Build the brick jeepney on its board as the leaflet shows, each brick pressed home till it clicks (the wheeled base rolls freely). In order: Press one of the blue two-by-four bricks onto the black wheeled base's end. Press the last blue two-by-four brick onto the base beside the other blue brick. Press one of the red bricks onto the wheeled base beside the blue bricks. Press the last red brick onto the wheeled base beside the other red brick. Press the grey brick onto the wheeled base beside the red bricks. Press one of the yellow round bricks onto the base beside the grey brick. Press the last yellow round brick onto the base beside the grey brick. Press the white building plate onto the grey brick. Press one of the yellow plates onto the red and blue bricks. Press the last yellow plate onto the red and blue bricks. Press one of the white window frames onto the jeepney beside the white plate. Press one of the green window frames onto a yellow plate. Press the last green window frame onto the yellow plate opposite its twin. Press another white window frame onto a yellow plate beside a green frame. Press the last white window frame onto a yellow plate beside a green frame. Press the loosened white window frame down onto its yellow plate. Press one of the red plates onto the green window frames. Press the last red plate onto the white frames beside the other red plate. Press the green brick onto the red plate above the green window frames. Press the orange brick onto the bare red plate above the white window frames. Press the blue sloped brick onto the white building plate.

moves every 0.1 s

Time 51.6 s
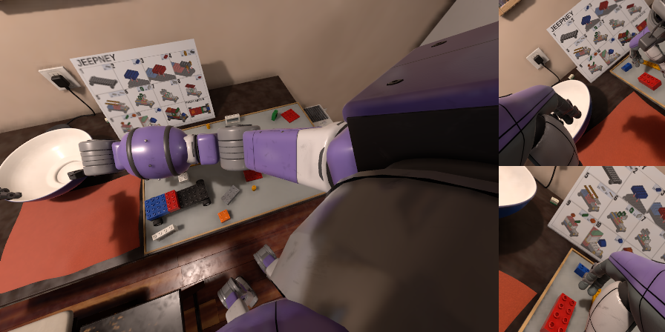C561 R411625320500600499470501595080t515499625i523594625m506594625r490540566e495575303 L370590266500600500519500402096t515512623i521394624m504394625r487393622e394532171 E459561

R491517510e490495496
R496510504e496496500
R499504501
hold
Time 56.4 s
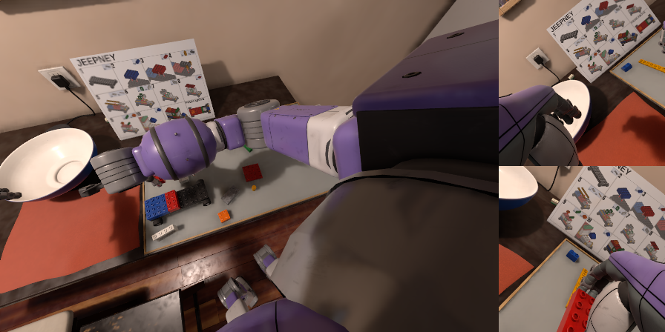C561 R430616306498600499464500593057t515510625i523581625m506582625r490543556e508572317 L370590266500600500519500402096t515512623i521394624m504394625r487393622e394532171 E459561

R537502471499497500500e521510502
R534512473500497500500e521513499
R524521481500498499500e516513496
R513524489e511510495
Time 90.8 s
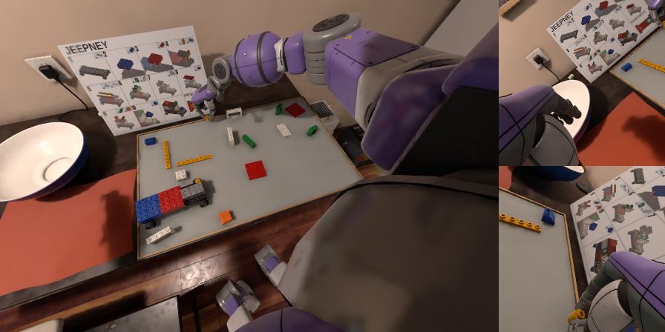C561 R457621375499600500402499520003t515533624i516558626m507544567r490541559e540543337 L373578263500600500519500402096t515512623i521394624m504394625r487393622e396530167 E459561

R500491500
Rt501512497m500500497r500501498
hold
R500500500
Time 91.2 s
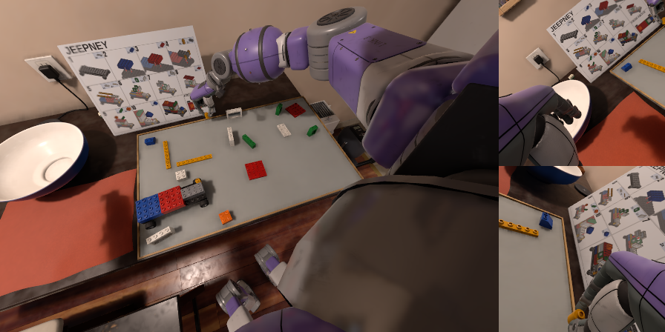C561 R457618375500600500402499520003t515533624i516558626m507544564r490542557e540542337 L373578263500600500519500402096t515512623i521394624m504394625r487393622e396530167 E459561

R501499492500498500500m500501498r500501499
R502497479500495500500
R503494466500493500500e515487502
R504492457500491500500e516484502
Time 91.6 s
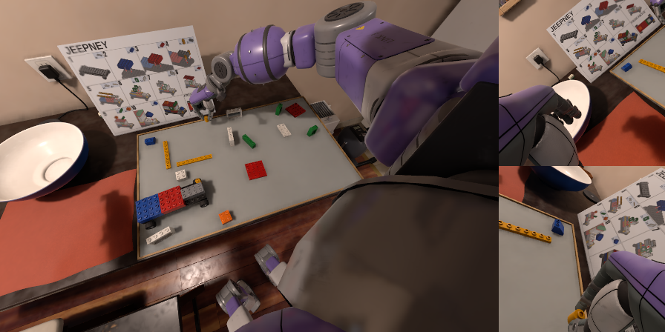C561 R458617367499600501401499514004t515533625i516558626m507545562r490543556e544539338 L373578263500600500519500402096t515512623i521394624m504394625r487393622e396530167 E459561

R505491451499489500500
R505492448499489499500
R504491448499489499500
R504491449499489500500
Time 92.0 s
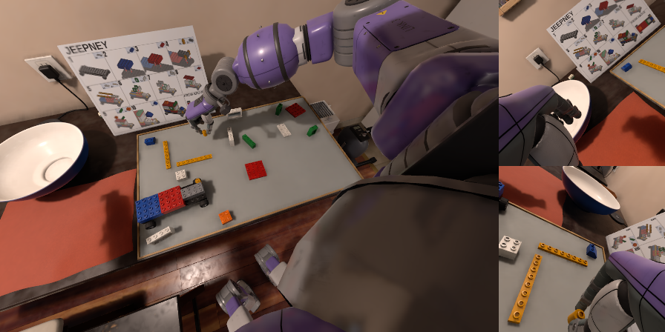C561 R460613345500600500400500499004t515533625i516558626m507545562r490543556e551534338 L373578263500600500519500402096t515512623i521394624m504394625r487393622e396530167 E459561

R505491449499489500500e509494499
R505492448499489500500e504494500
R504491449500489500500
R504492449499489499500
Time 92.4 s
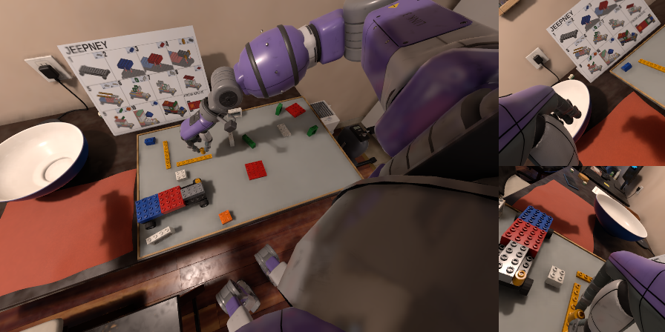C561 R462610323500600500402500483004t515533625i516558626m507545562r490543556e553532338 L373578262500600500519500402096t515512623i521394624m504394625r487393622e396530167 E459561

R504491450499489499500
R505492449499489500500
R505493449500489500500
R504496452500490499500e486502502
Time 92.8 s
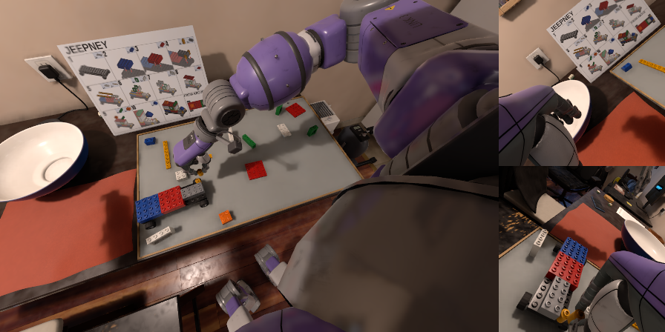C561 R464606302500600500406500467004t515533625i516558626m507545562r490543556e552533338 L373578262500600500519500402096t515512623i521394624m504394625r487393622e396530167 E459561

R503504462499492499500
R502516477499495500500
R501523491
R500522497500499500500
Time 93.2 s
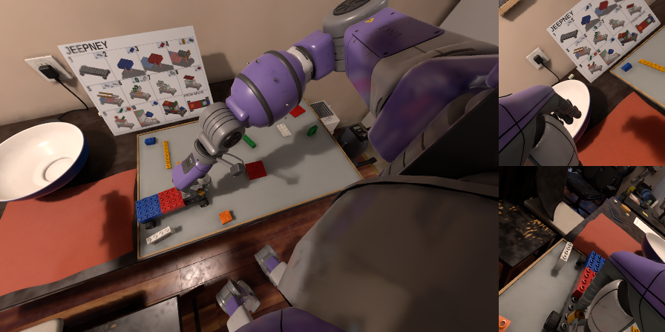C561 R465611291501600500408500460004t515533625i516558626m507545562r490543556e547538338 L373578263500600500519500402096t515512623i521394624m504394625r487393622e396530167 E459561

R500515499
hold
hold
hold
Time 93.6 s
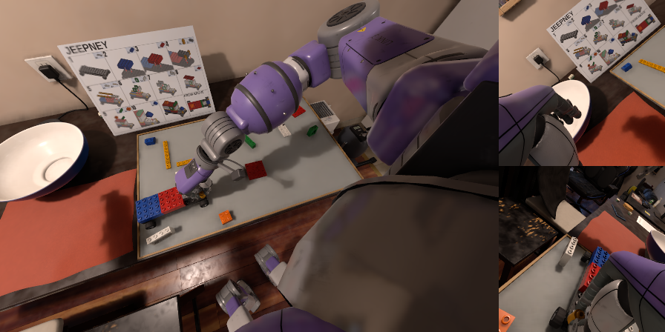C561 R465615291501600500409500459004t515533625i516558626m507545562r490543556e546540337 L373578263500600500519500402096t515512623i521394624m504394625r487393622e396530167 E459561

hold
hold
R499502502
R498504503
R499504501501500500500
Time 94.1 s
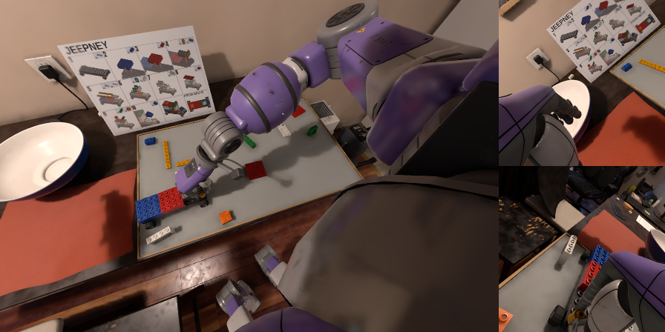C561 R465616291501600500409501459004t515533625i516558626m507545562r490543556e546540337 L373578263500600500519500402096t515512623i521394624m504394625r487393622e396530167 E459561

R500503500
hold
hold
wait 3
R499502500t502517494i503483493
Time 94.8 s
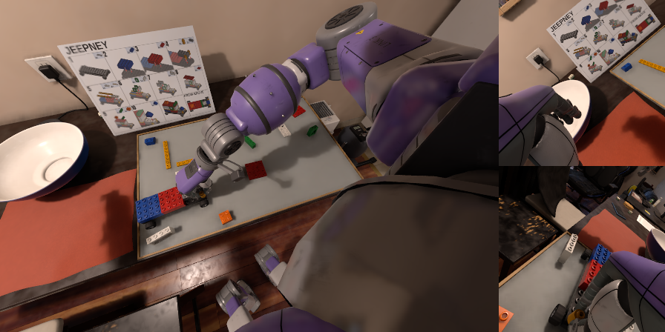C561 R465617291501600501409501459004t515533624i516558626m507545562r490543556e546541337 L373578263500600500519500402096t515512623i521394624m504394625r487393622e396530167 E459561

R499503500t502518494i503482493
hold
R500501501
R500501500
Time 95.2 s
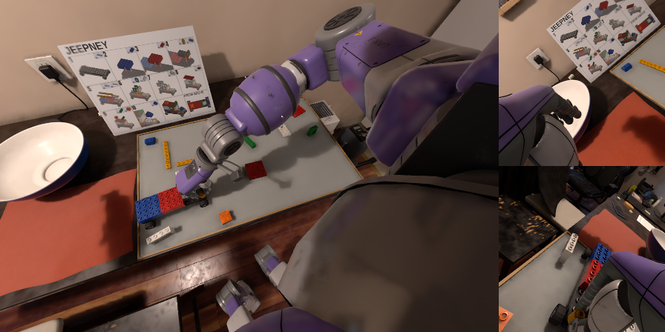C561 R464617291501600501409501459003t515533624i516558626m507545562r490543556e545541337 L373578263500600500519500402096t515512623i521394624m504394625r487393622e396530167 E459561

R501502499
R500502500
R500501502
R500501501
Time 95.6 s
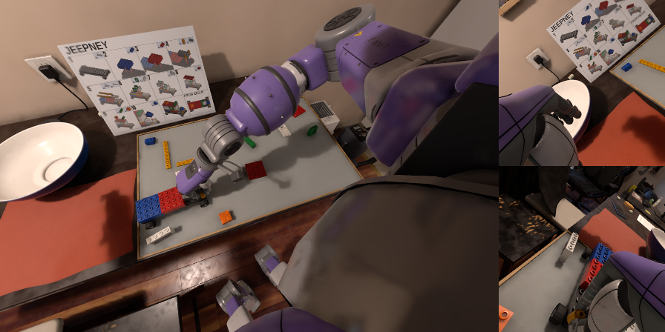C561 R465618291501600501409501459003t515533624i516558626m507545562r490543556e545542337 L373578263500600500519500402096t515512623i521394624m504394625r487393622e396530167 E459561

R500502500
R500506499
R500509499
R500507500
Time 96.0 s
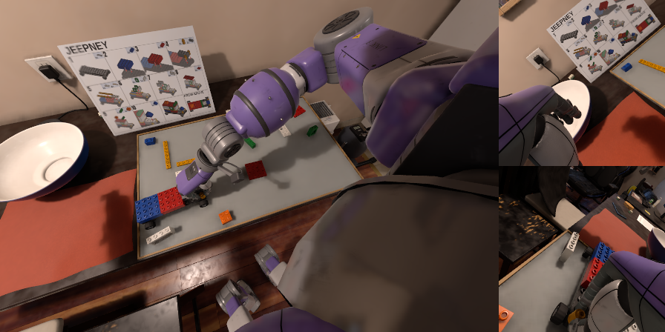C561 R464619291500600501409500459003t515533624i516558626m507545562r490543556e545543337 L373578263500600500519500402096t515512623i521394624m504394625r487393622e396530167 E459561

hold
hold
hold
R501503500t501513496i502487496
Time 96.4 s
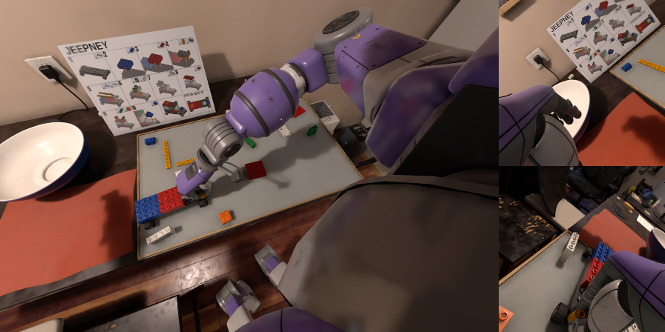C561 R464619291500600501409500459003t515533624i516558626m507545562r490543556e545543337 L373578263500600500519500402096t515512623i521394624m504394625r487393622e396530167 E459561

R500501500500500500500t501505499i501495499
R499500500t500499500i500501500
Rt500498500
R500501500t500498500i500501500
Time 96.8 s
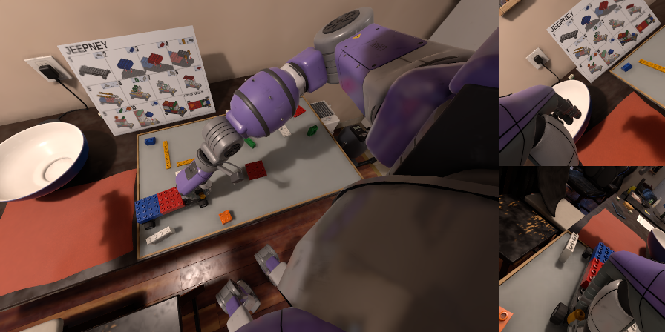C561 R464619291500600500409500459007t515531625i516560626m507545562r490543556e545543337 L373578263500600500519500402096t515512623i521394624m504394625r487393622e396530167 E459561

Rt500498500i500502500
Rt500495500i499507500m500500502r500499502
R500500500t500493500i499511499r500499505
R500496500t500496500i499511499m500500505r500499505
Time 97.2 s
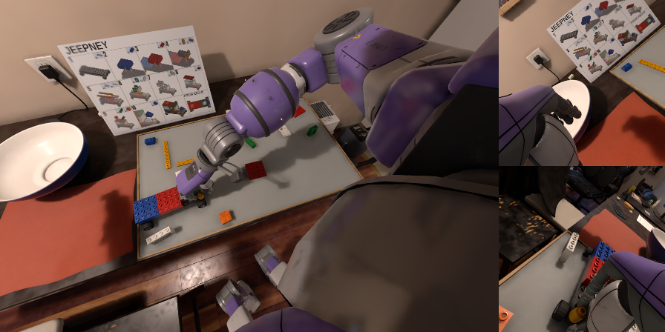C561 R464619291500600500409500459016t515525625i515567625m507545564r490542559e545543337 L373578263500600500519500402096t515512623i521394624m504394625r487393622e396530167 E459561

R500490500t500499500m499499508r500499505
R500480500i500500501m499498508r500499505
R500474500i500497501m500500505r500499504e502482503
R500481500m500500502r500499503
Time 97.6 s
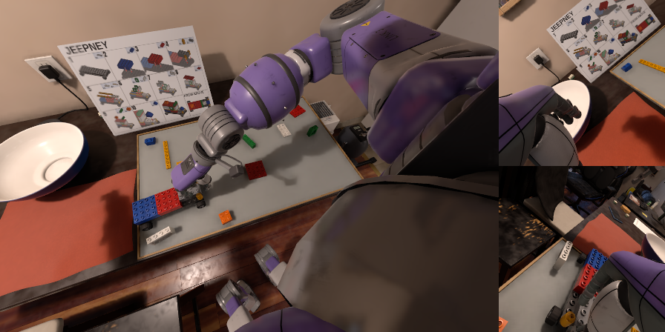C561 R464610291499600501409500459017t515525625i515570626m506543573r490541565e546538338 L373578263500600500519500402096t515512623i521394624m504394625r487393622e396530167 E459561

Rm500500502
hold
Rm500500501
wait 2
Rt500499500i500501500
Rt500491501i499511501
Rt500478502i499524501
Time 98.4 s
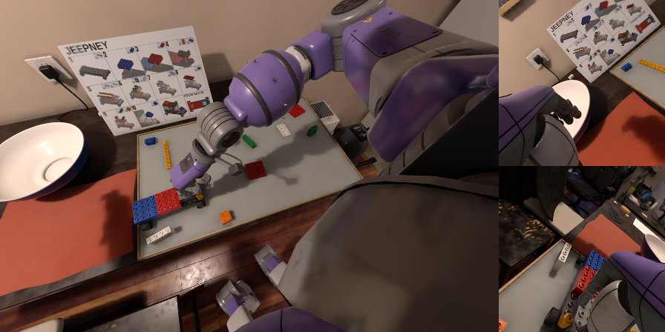C561 R464610291500600500409500459020t515523625i515572626m506543574r490540566e546537338 L373579263500600500519500402096t515512623i521394624m504394625r487393622e396530167 E459561

Rt500469499i500529499
Rt500473497i501525496
hold
hold
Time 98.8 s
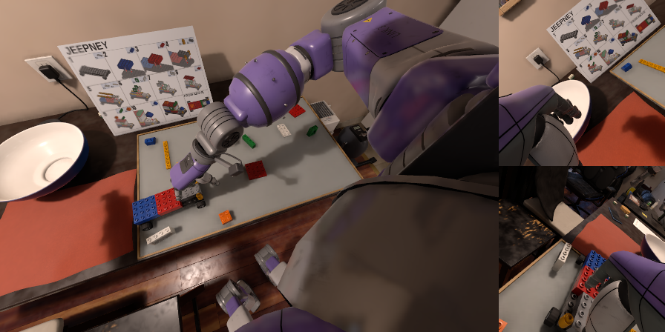C561 R464610291500600500409500459068t515490624i515603625m506543574r490540566e546537338 L373579263500600500519500402096t515512623i521394624m504394625r487393622e396530167 E459561

hold
hold
Ri500502499
R502500502t500502501i500497501
R511501511499500500500t500507501i500492501
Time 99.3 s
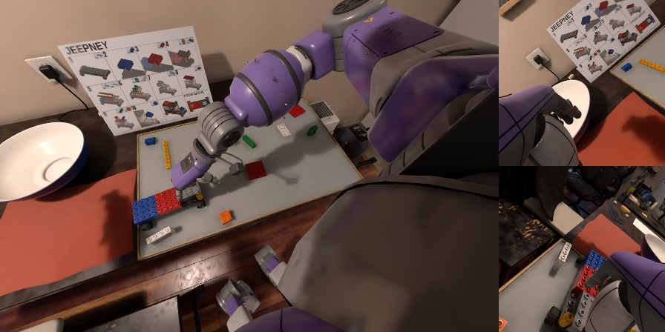C561 R465610292500600500409500459068t515489623i515601625m506543574r490540566e547537338 L373579263500600500519500402096t515512623i521394624m504394625r487393622e396530167 E459561

R521502522497500499500t501511501i500489500
R531504532496500498500t500513501
R536504537496500498500i500496497
R538504540496501498500t500505497i500494490
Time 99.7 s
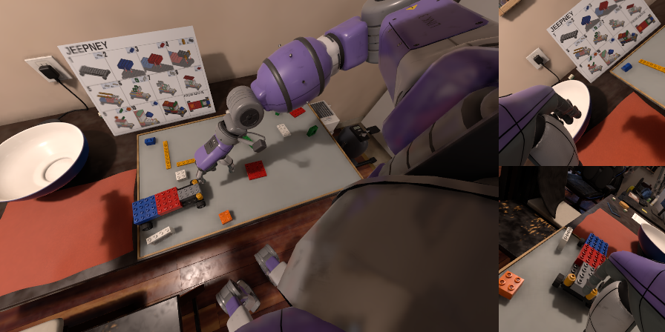C561 R478611305502600495408500460048t515503625i515589624m506543574r490540566e561532336 L373579263500600500519500402096t515512623i521394624m504394625r487393622e396530167 E459561

R537504539496500498500t501507492i501489483
R537505538495500498500t501511484i501489485
R537505538495500498500t500509485i500497493
R538505539496500498500t499503492
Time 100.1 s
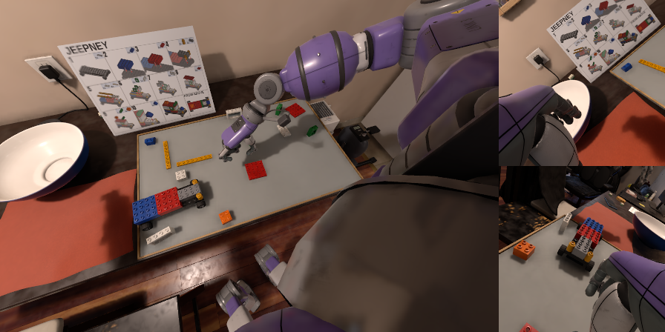C561 R495613322504599488408499460030t516515609i516578609m506543574r490540566e576532330 L373579263500600500519500402096t515512623i521394624m504394625r487393622e396530167 E459561

R539504540496500498500t499505501i501494498m500500499r500500499e516499491
R538504539496500498500t500500499i500499499m500501500r501500500e510499494
R538505540496500498500t500503499i500498500e507499496
R538506539496500497500t502513494i502491497m500500498r500500498
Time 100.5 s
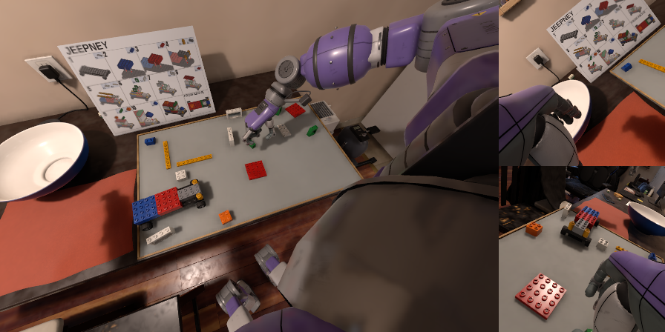C561 R511615339507598482408499461027t515518608i516575608m506544574r491540566e582531327 L373578262500600500519500402096t515512623i521394624m504394625r487393622e396529167 E459561

R537506539496500497500t501501498i500500499m500500501r500500501
R537507538496500498500t501503498i501496499m500499500r499500500
R536509538496500498500t500494501i499505502m500500501r500500501
R533510534496500498500i499503501
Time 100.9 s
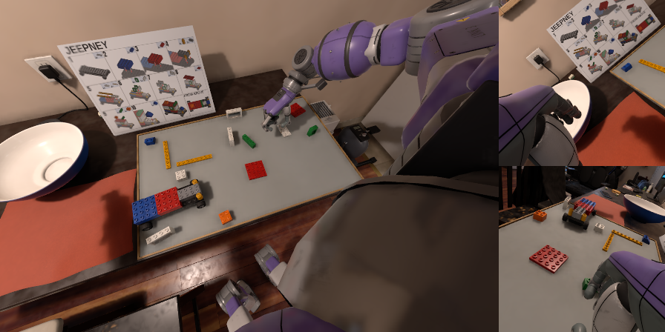C561 R527618354509597476408499461022t517521606i517573607m506543574r490540566e580533328 L373578262500600500519500402096t515512623i521394624m504394625r487393622e396530167 E459561

R529511531497500498500
R522512523498500498500
R514513516499500498500
R507509508
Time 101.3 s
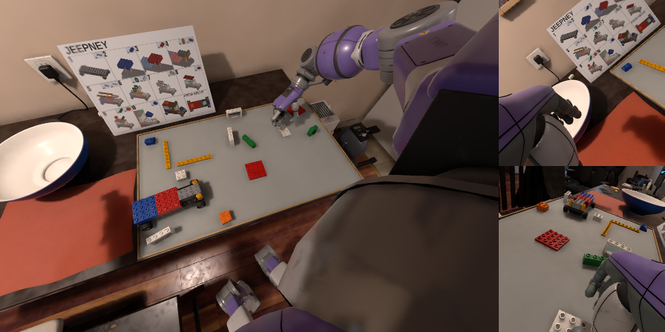C561 R535623363511596472408499461026t517519607i516575608m506544574r490540566e572539331 L373578262500600500519500402096t515512623i521394624m504394625r487393622e396530167 E459561

hold
hold
hold
hold
R500511500
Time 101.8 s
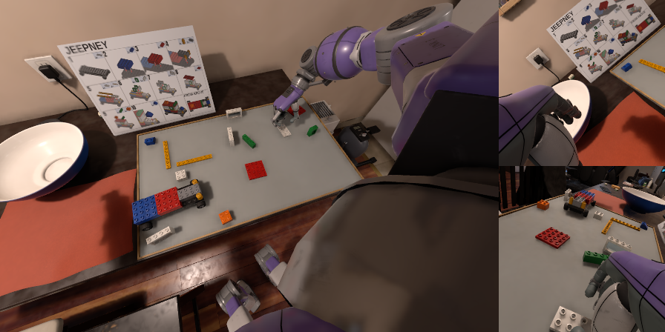C561 R535623363511596473408500461026t517519607i516575608m506544574r490540566e570541331 L373578263500600500519500402096t515512623i521394624m504394625r487393622e396530167 E459561

R501520500
R500520501
R500515501
R500511500e496510498
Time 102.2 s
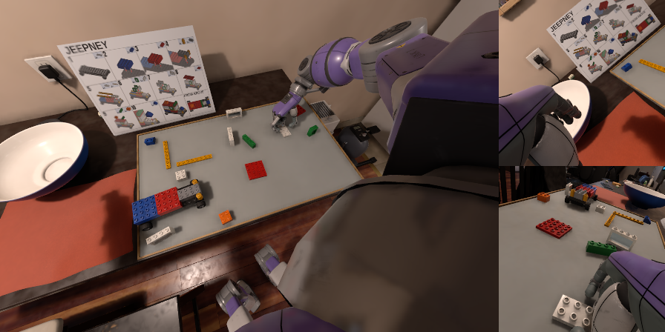C561 R535630363511596473408499461026t517519607i516575608m506544574r490540566e567545332 L373578262500600500519500402096t515512623i521394624m504394625r487393622e396530167 E459561

R501508500e498509497
R500504500
hold
Rt499500500
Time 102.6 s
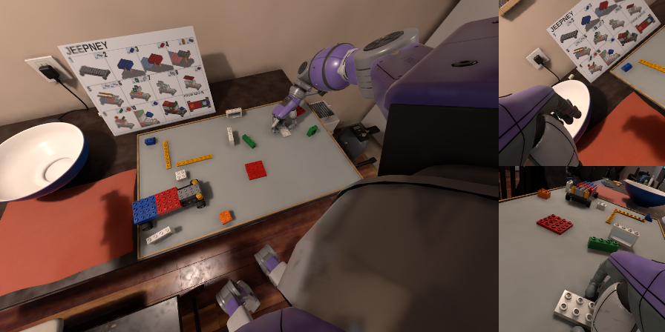C561 R536633364511596473408500461026t517518607i516575608m506544574r490540566e566548331 L373579263500600500519500402096t515512623i521394624m504394625r487393622e396530167 E459561

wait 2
Rt500505500i501495500
hold
Ri501495500
Ri500495500
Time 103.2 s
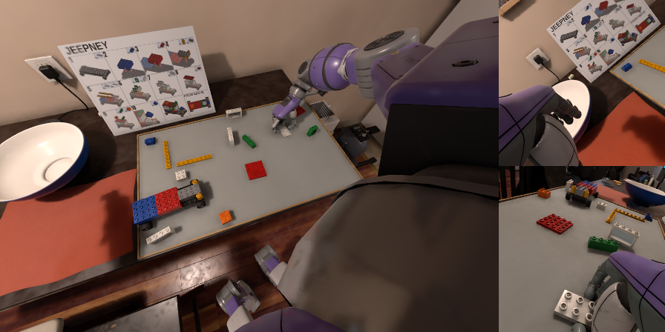C561 R536633364511596473408500461020t517522607i517570608m506544574r490540566e566548331 L373579263500600500519500402096t515512623i521394624m504394625r487393622e396530167 E459561

Ri500495500
Rt500502500i500495500
Rt500504500i500499500
Rt499501499i500499499
Rt500503498i501497498m500500497r500500498
Rt500503499r500500497
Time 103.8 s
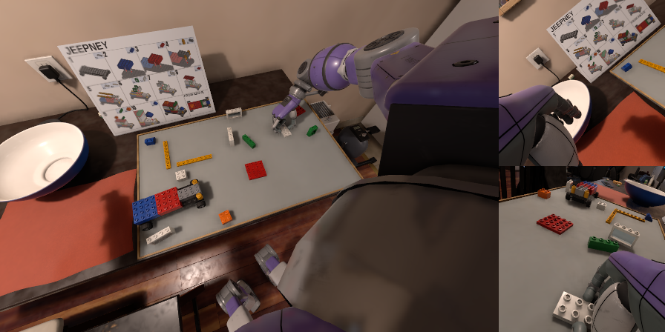C561 R536633364511596473408500461016t517524606i517566607m506544573r490540565e566548331 L373579263500600500519500402096t515512623i521394624m504394625r487393622e396530167 E459561

R500499500t500504499i500496499m500500497
R500496500t500502499i500496499m500500497r500500497
R500492500m500500497r500500497
R500488500t500500499i501496499m500500497
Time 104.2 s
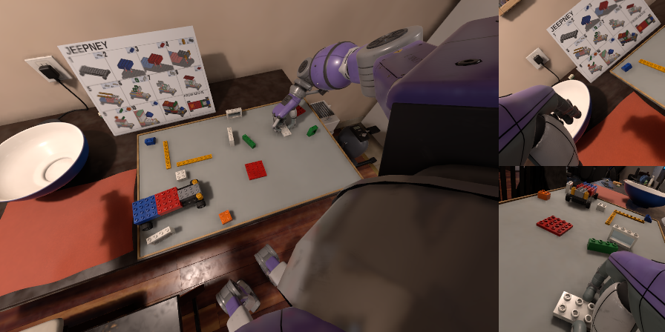C561 R536631364511596473408500461016t517525606i517567608m506544569r490541561e567546331 L373579263500600500519500402096t515512623i521394624m504394625r487393622e396530167 E459561

R500486500r500501499
R500483500
R500486500i500497499
R500493500
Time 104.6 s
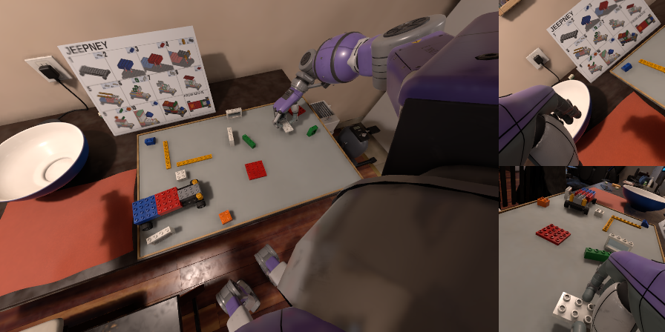C561 R536625364511596473408500461016t517524606i518566608m506544567r490541560e571542331 L373579263500600500519500402096t515512623i521394624m504394625r487393622e396530167 E459561

R500498500
hold
hold
R489499490500507500500
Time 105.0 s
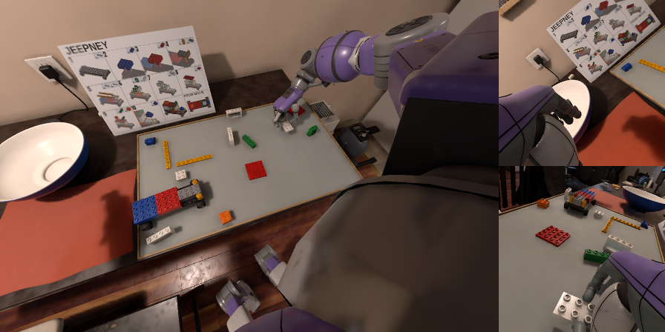C561 R535624363511596473408500462016t517524606i517566608m506544567r490541560e571542331 L373579263500600500519500402096t515512623i521394624m504394625r487393622e396530167 E459561

R477497480500513500500
R469495473499517500500
R466494471499518501500
R466494470500519501500t500502500m500500501
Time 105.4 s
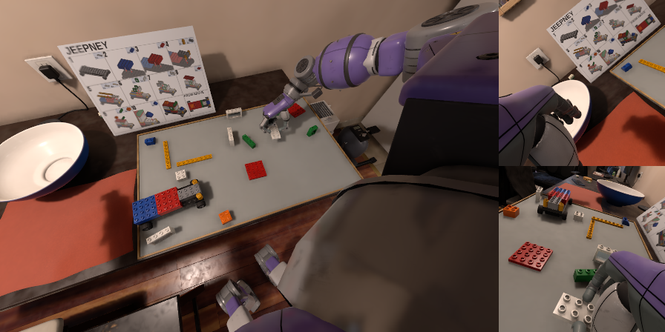C561 R522622352504595470401500485016t517524606i517566608m506544567r490541560e581538327 L373579263500600500519500402096t515512623i521394624m504394625r487393622e396530167 E459561

R466494470500520501500i501496498m500501500
R465494469500520501500t500503499i501495498m500500499r500500499
R466494469499520501500t499504498m500500498r500501498
R468494471500519501500m500500498
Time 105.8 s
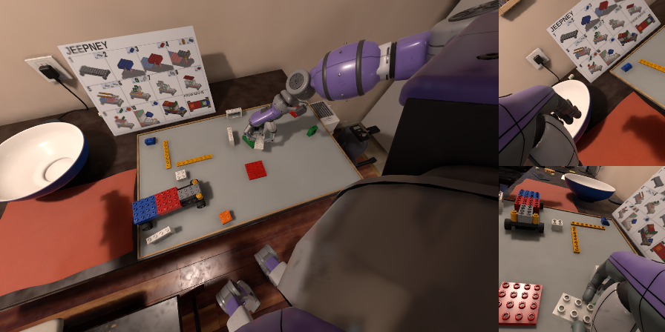C561 R507620339495595470401500515016t518524607i517566608m506544566r490542559e587535323 L373579263500600500519500402096t515512623i521394624m504394625r487393622e396530167 E459561

R468495472500518501500e500495501
R473495477500515502500r500500499
R477495480500512502500
R481497482499511501500
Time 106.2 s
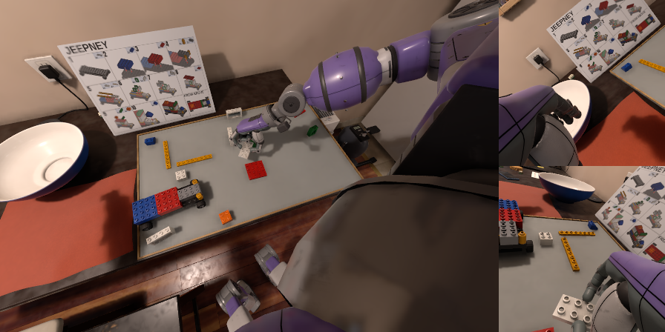C561 R496618329488595473406498534016t517525607i517567608m506544565r490542558e587533323 L373578263500600500519500402096t515512623i521394624m504394625r487393622e396530167 E459561

R481497482499511500500
R478497480500512500500
R477497480500513501500e493517502
R475496479500515501500
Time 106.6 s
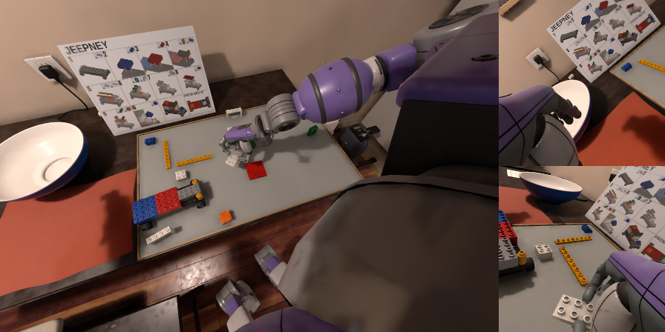C561 R487617321483595474414498550016t517525607i517567608m506544565r490542557e584537325 L373578262500600500519500402096t515512623i521394624m504394625r487393622e396530167 E459561

R471495475501517501500
R466494472501519501500
R465495471500520501500
R465496470500520501500
